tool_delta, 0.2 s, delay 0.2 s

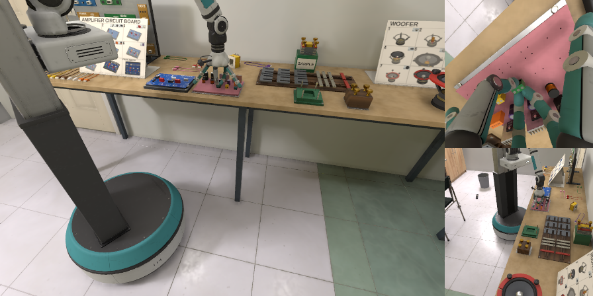R -22 426 1025, 0 100 0, 24 0 97, 10, tips 0 -14 147, 108 -35 133, 7 10 147, -8 11 147, -111 -36 131. Base. Camera 1239, 0 63 78, 100 1 0

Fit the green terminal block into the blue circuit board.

R500501497500500500490t500505497i498501502m498496497r501497498l510503507 B500500500
